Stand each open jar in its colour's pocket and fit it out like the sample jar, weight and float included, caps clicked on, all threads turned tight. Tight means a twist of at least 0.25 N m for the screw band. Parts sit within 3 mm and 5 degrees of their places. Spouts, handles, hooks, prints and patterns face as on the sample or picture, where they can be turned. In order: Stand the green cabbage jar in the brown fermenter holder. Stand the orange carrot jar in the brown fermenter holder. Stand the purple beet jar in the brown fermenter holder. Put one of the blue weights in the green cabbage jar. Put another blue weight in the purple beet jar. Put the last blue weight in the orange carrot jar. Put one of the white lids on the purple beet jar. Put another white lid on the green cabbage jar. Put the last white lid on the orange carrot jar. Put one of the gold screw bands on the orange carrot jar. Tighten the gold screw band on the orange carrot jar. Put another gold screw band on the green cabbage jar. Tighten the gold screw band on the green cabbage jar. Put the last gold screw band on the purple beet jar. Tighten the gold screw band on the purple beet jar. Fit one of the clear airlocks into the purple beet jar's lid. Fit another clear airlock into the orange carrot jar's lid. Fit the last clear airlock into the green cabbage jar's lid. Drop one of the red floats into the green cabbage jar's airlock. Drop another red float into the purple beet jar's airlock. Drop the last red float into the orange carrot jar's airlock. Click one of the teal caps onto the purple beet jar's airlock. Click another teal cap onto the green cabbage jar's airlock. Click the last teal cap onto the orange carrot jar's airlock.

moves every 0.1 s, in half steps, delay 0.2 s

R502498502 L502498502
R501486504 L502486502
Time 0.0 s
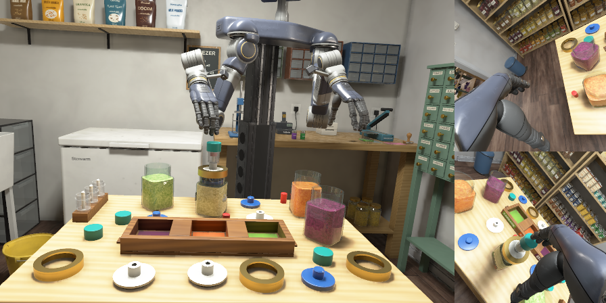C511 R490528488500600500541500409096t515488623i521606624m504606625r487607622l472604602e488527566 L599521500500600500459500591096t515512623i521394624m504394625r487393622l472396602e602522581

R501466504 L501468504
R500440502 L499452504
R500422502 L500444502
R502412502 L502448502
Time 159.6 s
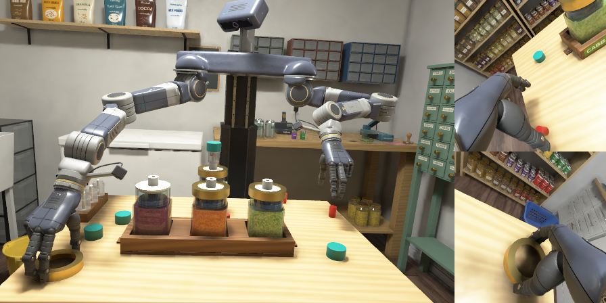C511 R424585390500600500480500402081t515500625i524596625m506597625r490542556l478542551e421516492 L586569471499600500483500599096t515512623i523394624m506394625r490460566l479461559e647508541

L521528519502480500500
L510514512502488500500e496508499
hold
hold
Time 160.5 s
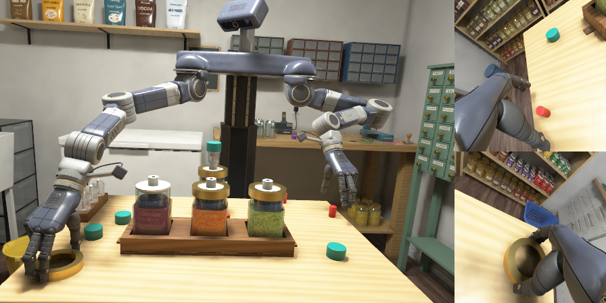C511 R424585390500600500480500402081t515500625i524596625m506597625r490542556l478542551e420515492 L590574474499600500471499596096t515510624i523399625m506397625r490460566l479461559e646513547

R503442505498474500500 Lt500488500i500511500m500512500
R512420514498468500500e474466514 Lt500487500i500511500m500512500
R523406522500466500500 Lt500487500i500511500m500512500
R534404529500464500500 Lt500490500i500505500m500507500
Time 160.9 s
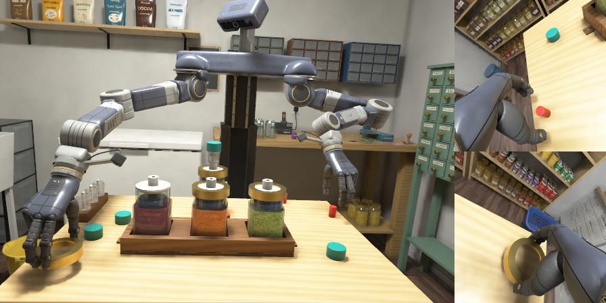C511 R426572391500600500496500400081t515501625i525596625m505597625r490542556l478542551e416511495 L590574474499600501471499596059t515491624i523418626m506416625r490460566l479461559e647513547

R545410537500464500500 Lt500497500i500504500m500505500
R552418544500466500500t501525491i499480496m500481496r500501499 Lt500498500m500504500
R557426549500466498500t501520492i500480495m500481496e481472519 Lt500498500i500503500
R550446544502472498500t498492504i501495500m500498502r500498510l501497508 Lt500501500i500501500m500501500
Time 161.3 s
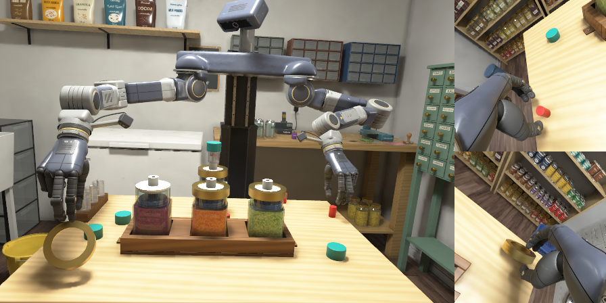C511 R433555397499600499520499402029t517534622i522578626m506580624r490542556l478542551e410504500 L590574474499600501471499596044t515483624i523424626m506423625r490460566l479461559e647513547

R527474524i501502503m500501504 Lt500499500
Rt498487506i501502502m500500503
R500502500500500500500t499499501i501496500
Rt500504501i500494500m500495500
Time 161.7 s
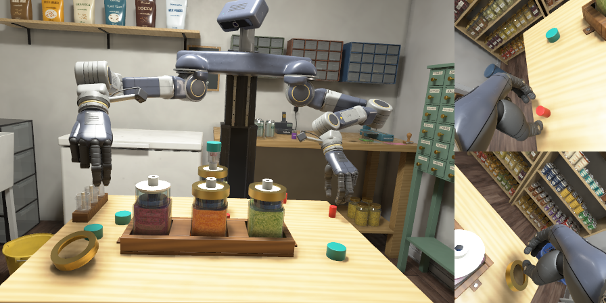C511 R441545404500600500535500406021t515532624i523567626m506569625r490540565l479539559e408501502 L590574474499600500471499596041t515482624i523426626m506425625r490460566l479461559e646513547

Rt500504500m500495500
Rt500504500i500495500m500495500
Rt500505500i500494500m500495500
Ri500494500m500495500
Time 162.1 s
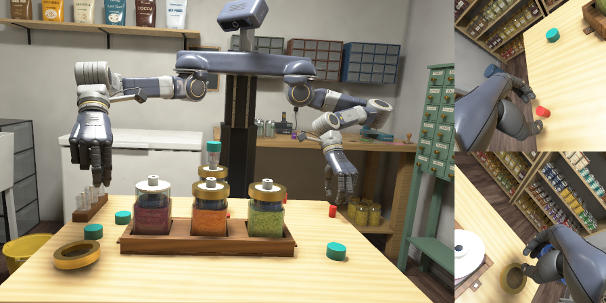C511 R441546404500600500535500406011t515536624i523561626m506564625r490540566l479539559e408501502 L590574474499600501471499596041t515481624i523426626m506425625r490460566l479461559e646513547

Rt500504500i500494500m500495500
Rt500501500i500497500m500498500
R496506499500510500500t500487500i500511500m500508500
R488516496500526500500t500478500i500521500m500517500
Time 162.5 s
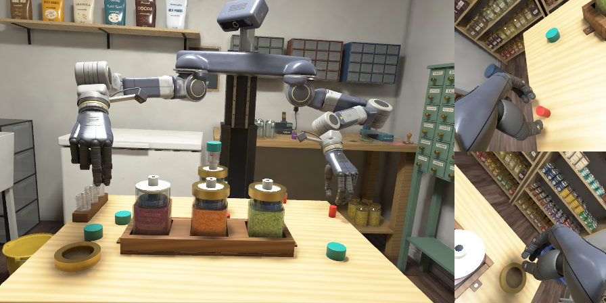C511 R441546404500600500535500406000t515541625i524554626m506558625r490540566l479539559e408501502 L590574474499600501471499596041t515481624i523426626m506425625r490460566l479461559e646513547

R481534493500534500500t500473500i500527500m500524500
R475552490500536500500t500473500i500527500m500526500
R475562490500536500500t500473499i500526499m500526499e507512491
R477566490498536500500t500475498i500521499m500524500e507512493
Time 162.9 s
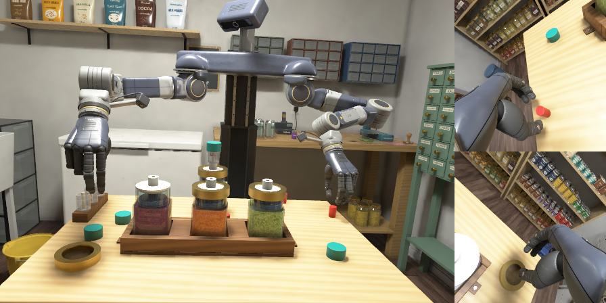C511 R437553402500600500513500401055t515512625i524582626m506583626r490540566l479539559e408502502 L590574474499600500471499596041t515481624i523426626m506425625r490460566l479461559e646513547

R479566491498536500500i500513499
R479566493500536500500i500507499m500507500
R483558493500536502500
R487550494500536502500
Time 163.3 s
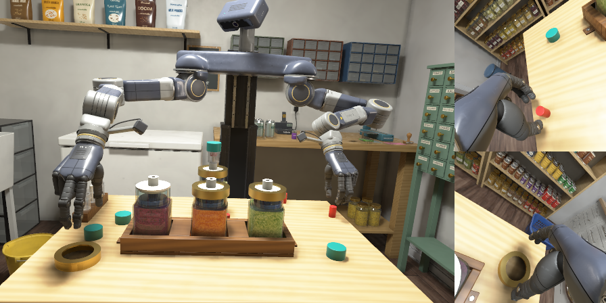C511 R433567400500600500489500401096t515488623i524604625m506606626r490540566l479539559e411506500 L590574474499600501471499596041t515481624i523426626m506425625r490460566l479461559e646513547

R490538497500536500500
R494528499498536500500e519506483
R496516501498526500500
hold
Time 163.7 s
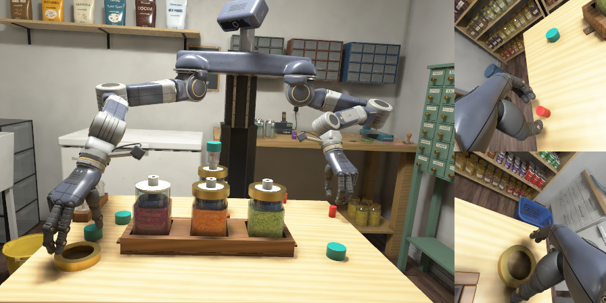C511 R430577398500600500462500407096t515487623i524606624m506606626r490540566l479539559e415510496 L590574474499600501471499596041t515481624i523426626m506425625r490460566l479461559e646513547

hold
R501514504502500500500t500502501i500497501m500498500
R501530504t500505501i500491501m500495499
R500532502m500495500
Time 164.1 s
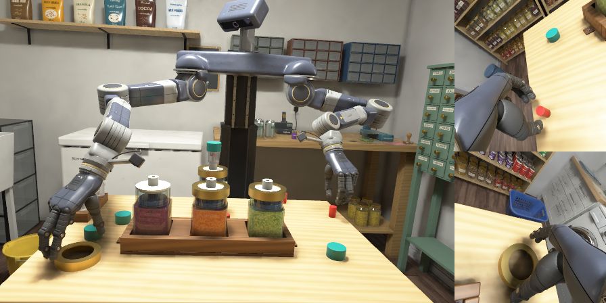C511 R430579398500600500455500411096t515487623i524606624m506606626r490540566l479539559e416510495 L590574474499600500471499596041t515481624i523426626m506425625r490460566l479461559e646513547

R500524502t500507501i500494500m500495500
R500512502i500495500m500494500
Ri500494500
Rt500499500i500499500m500495500
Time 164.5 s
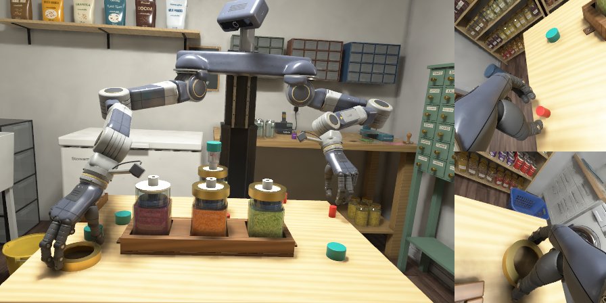C511 R430585398500600500455500411090t515493624i524597625m506600625r490540566l479539559e417513495 L590574474499600501471499596041t515481624i523426626m506425625r490460566l479461559e646513547

Rt500499501m500495500
Ri499497500m500499500
Rt500513503i499491501m500495500r500500499l500501499
Rt500527504i499486501m500490500r500500497l501501498
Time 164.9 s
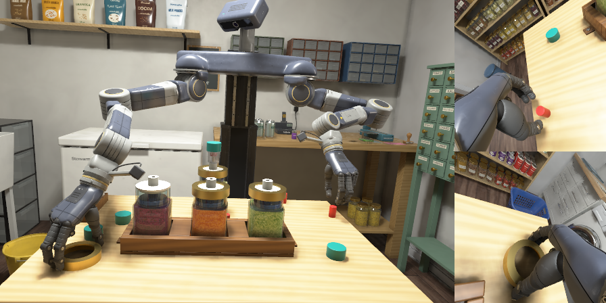C511 R430586398500600500455500411088t515491624i524595625m506595625r490540566l479539559e417513495 L590574474499600501471499596041t515481624i523426626m506425625r490460566l479461559e646513547

Rt501536502i499483500m500485499l501500497
Rt501533502i499482500r500500497l501500497
R500500502i499481500m500484499r500500497
Rr500500497l500500498
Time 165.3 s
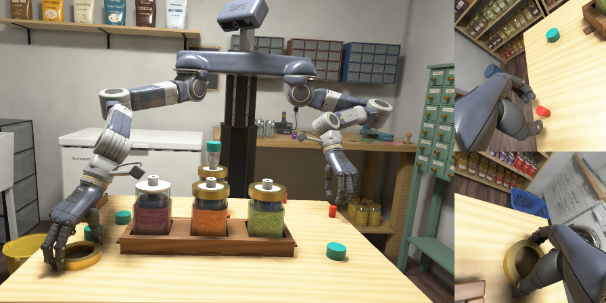C511 R430585398500600500455500411082t515496625i524593625m506594625r490540563l479539557e417513495 L590574474499600500471499596041t515481624i523426626m506425625r490460566l479461559e646513547

Ri498481500r500500497l500500498
hold
Rr500501497l500501498
R500500502
R498500500
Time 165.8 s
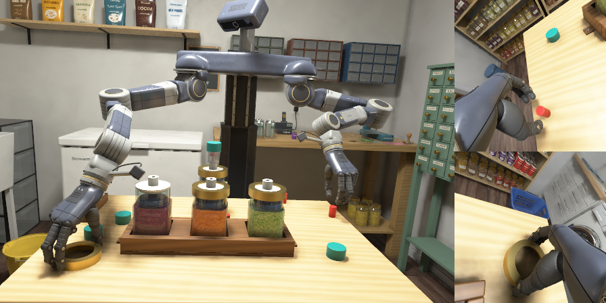C511 R430585398500600500455500411082t515496625i524593625m506594625r490540559l479539554e417513495 L590574474499600500471499596041t515481624i523426626m506425625r490460566l479461559e646513547

Rr500501499l500501499
hold
R502500502
Rr499501499l500501499
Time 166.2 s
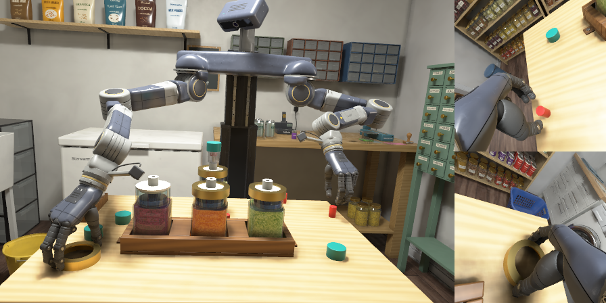C511 R430585398500600500455500411082t515496625i524593625m506594625r490542557l478541552e417514494 L590574474499600500471499596041t515481624i523426626m506425625r490460566l479461559e646513547

R500494502
R500484502
R500468502500492500500
R501452504500478500500e482474511
R505436507500470500500e477466517
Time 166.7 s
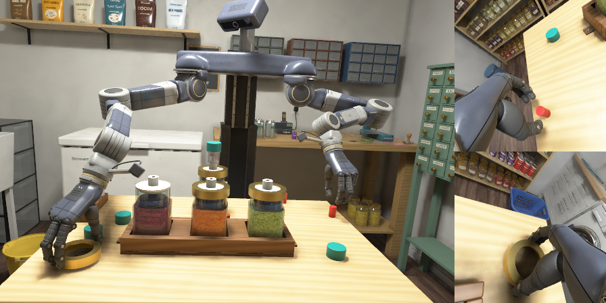C511 R430582398500600501457501410082t515496625i524593625m506594625r490542556l478542551e416512495 L590574474499600501471499596041t515481624i523426626m506425625r490460566l479461559e646513547

R512418512500466500500e477466517
R522410515500464500500e476464523
R529410523500464500500e479464521
R538414528500466500500e483468518
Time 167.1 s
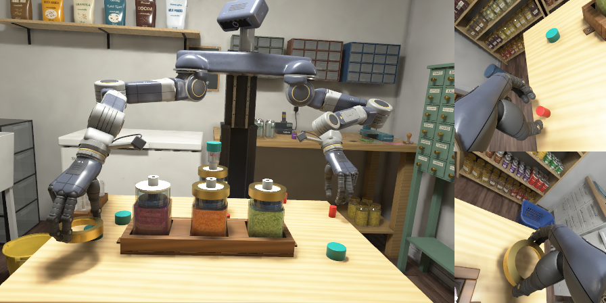C511 R432566400500600500481500402082t515496625i524593625m506594625r490542556l478542551e410504500 L590574474499600500471499596041t515481624i523426626m506425625r490460566l479461559e646513547

R546420531500466500500e485470518
R553428536500466498500e488474514
R558436541500466498500t502530502r500501500e490476513 Le500502498
R566444546500464500500e492480513
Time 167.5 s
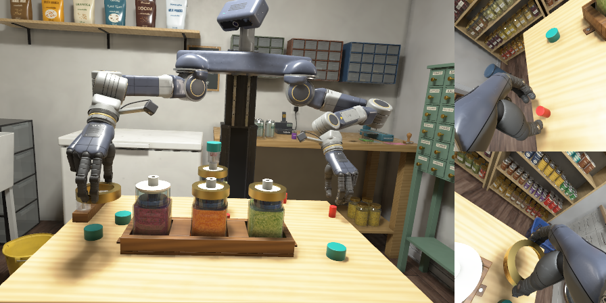C511 R442548407499600500507500400082t515496625i524593625m506594625r490542556l478542551e407497504 L590574474499600501471499596041t515481624i523426626m506425625r490460566l479461559e646513547

R569454549500464500500e495486509
R568470547502466498500
R560490542502466498500
R546510533500468500500
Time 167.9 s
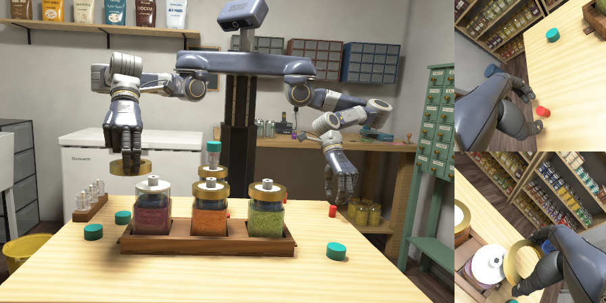C511 R457538416500600500534500406082t515496625i524593625m506594625r490543556l478542551e405494506 L590574474499600500471499596041t515481624i523426626m506425625r490460566l479461559e646513547

R525520520498468500500
R511520510500476498500
R503510505500490498500
hold
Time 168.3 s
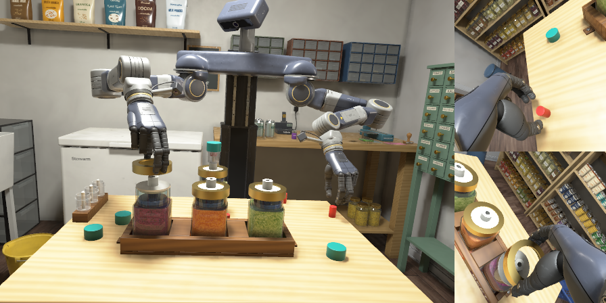C511 R464542421500600500555500416082t516496625i524593625m506594625r490543556l478542551e405499506 L590574474499600501471499596041t515481624i523426626m506425625r490460566l479461559e646513547

R500498502500500500500
hold
hold
R500504502500500502500
R500512502
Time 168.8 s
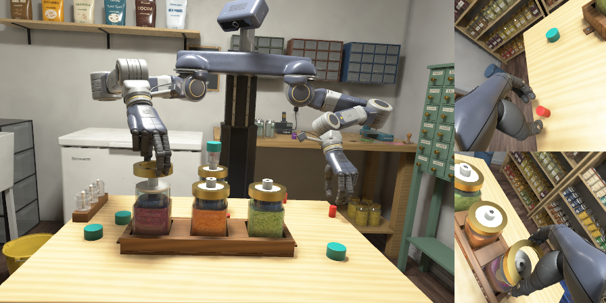C511 R464542421500600500555500416082t516496625i524593625m506594625r490543556l478542551e405500506 L590574474499600501471499596041t515481624i523426626m506425625r490460566l479461559e646513547

R500520502e503504496
R500526502e503504496
R500530502t500530502
R500530502
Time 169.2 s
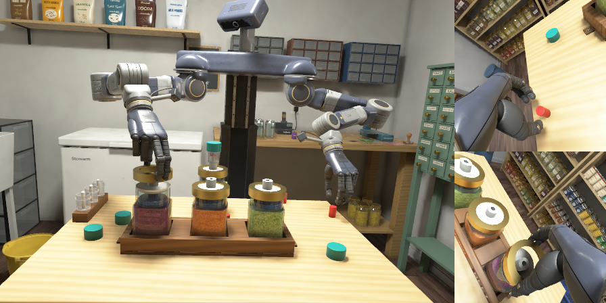C511 R464546421499600500555500416082t516496625i524593625m506594625r490543556l478542551e405501506 L590574474499600500471499596041t515481624i523426626m506425625r490460566l479461559e646513547

R500520502
R500512502
hold
R500502502
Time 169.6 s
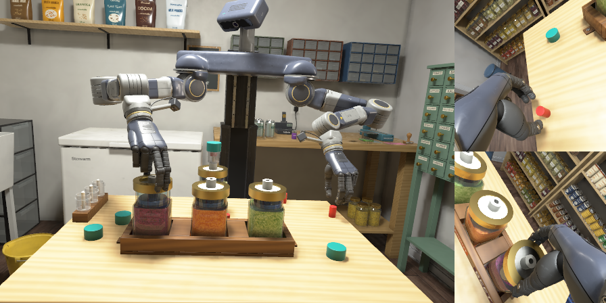C511 R464551421499600500555500416082t515495625i524593625m506594625r490543556l478542551e405504507 L590574474499600500471499596041t515481624i523426626m506425625r490460566l479461559e646513547

hold
hold
R500502502500518500500
R500502502500540500500
R498502500500562500500e505484491
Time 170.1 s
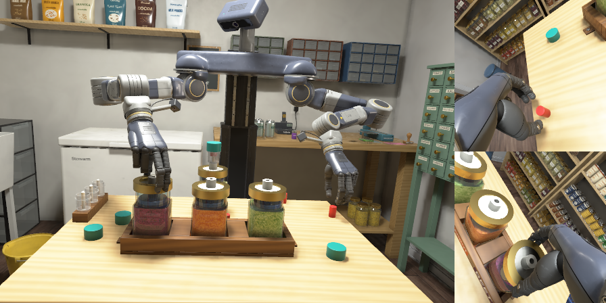C511 R464551421499600500550500414082t515495625i524593625m506594625r490543556l478542551e405503507 L590574474499600500471499596041t515481624i523426626m506425625r490460566l479461559e646513547

R498502500502576500500
R498504500500584500500
R498504500500590502500e536480451
R498502500500592500500
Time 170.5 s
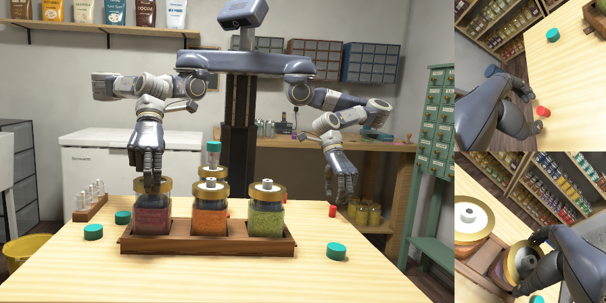C511 R464552421500600500491500400082t514495625i524593625m506594625r490543556l478542551e408499503 L590574474499600500471499596041t515481624i523426626m506425625r490460566l479461559e646513547

R498502502500592500500e558492438
R498502502500592500500t502529502
R498502502502592500500e572504438
R498502502502592500500
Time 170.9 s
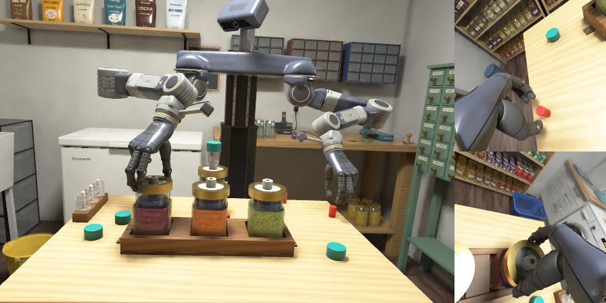C511 R464552420500600501430501429082t514495625i524592625m506593625r490543556l478542551e419497490 L590574474499600501471499596041t515481624i523426626m506425625r490460566l479461559e646513546

R498502502500592500500e577506449
R499504504502592500500e576488455
R499504504502590500500e576468463
R499502504500580500500e567468472
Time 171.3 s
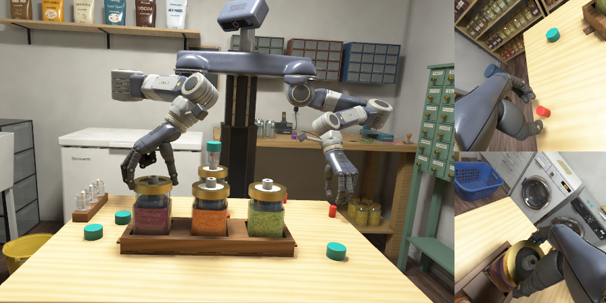C511 R463552421500600501401500490082t514495625i524592625m506593625r490543556l478542551e434497480 L590574474499600500471499596041t515481624i523426626m506425625r490460566l479461559e646513547

R499502504500564500500t504530502i498482500e556476480
R499502504500538500500
R500502502500514498500
R500502502500504498500
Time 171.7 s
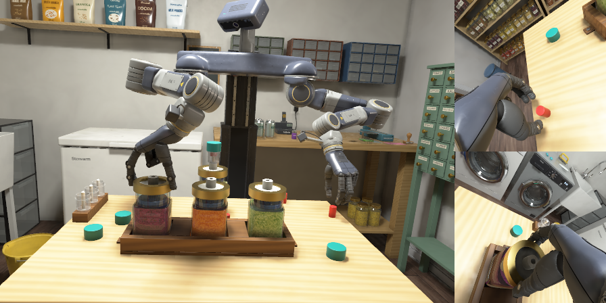C511 R463552421500600501404500527082t515495625i524592625m506593625r490543556l478542551e445491476 L590574474498600500471499596041t515481624i523426626m506425625r490460566l479461559e646513547

hold
Rt502525502i498484500m500487499
R502502502500494500500t501510502i499493501m500495500e502492500
R502500502500490500500t500499500i500501500m500501500e500484502
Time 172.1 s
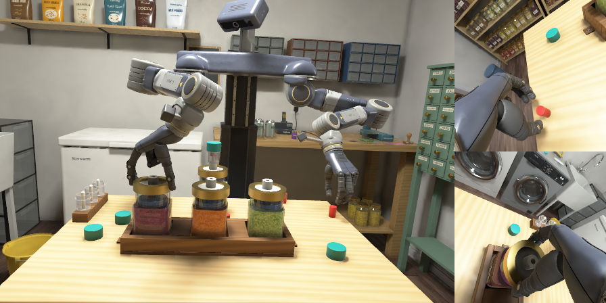C511 R463552421500600501404500529083t515495625i524592625m506593625r490543556l478542551e445492476 L590574474499600500471499596041t515481624i523426626m506425625r490460566l479461559e646513547

R502500502500492498500t499498500i500502500m500502500
R502500502500494498500t499498499i500503500m500503500
R502500502500480500500t500498499i500503500m500503500e491484507
R500498502500458500500t500497499i500512498m501511500r500498503l500499503
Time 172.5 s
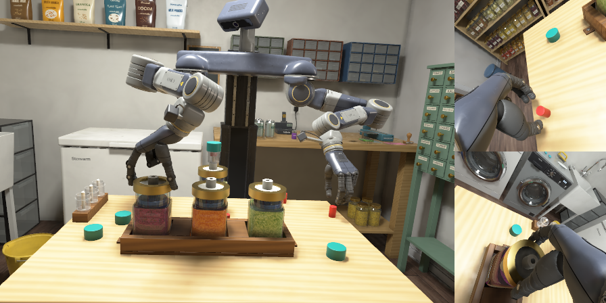C511 R463552421501600501403500523089t515492624i524596625m506596625r490543556l478542551e444489476 L590574474499600501471499596041t515481624i523426626m506425625r490460566l479461559e646513547

R499496504500432500500i500509499m501511500r500497504
R499496504500412500500t500497499m501507499r500498507l501498506e441472531
R497498504500404500500m500501500l500499503
R497500504500402498500r500500504l500500503
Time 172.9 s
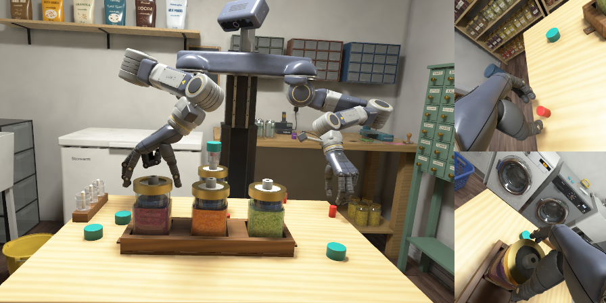C511 R463552421500600501403500475096t515489623i524606624m506607625r490540561l478540555e435484481 L590574474498600501471499596041t515481624i523426626m506425625r490460566l479461559e646513547

R500498502500400498500l500500502
R500498502498400500500r500500502e426494562
R500498502498400500500
R500498502500402498500l501500501e438512561
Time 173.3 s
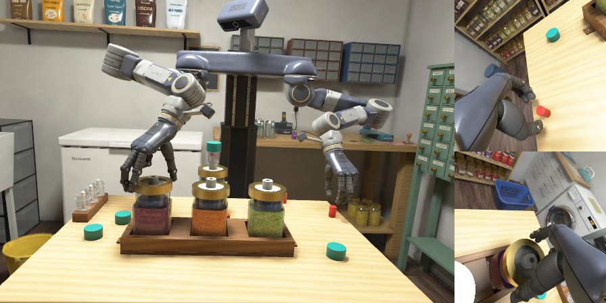C511 R463552421499600501447501415096t515488623i524606624m506607625r490540565l478540558e419481493 L590574474498600501471499596041t515481624i523426626m506425625r490460566l479461559e646513547

R500498502500410498500
R500500502498422500500
R498500500498428500500l500499501e476530527
R498500500500430500500
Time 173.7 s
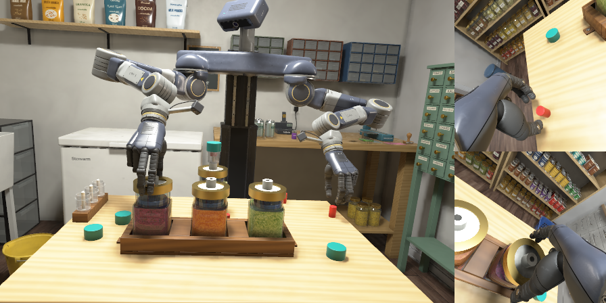C511 R464552422499600500512501401096t515488623i524606624m506607625r490540566l479540559e408485504 L590574474499600500471499596041t515481624i523426626m506425625r490460566l479461559e646513547

R500498500500428500500
R500498502500426500500e499586496
R498498502500420500500e515606482
R499502504500416500500e531586466
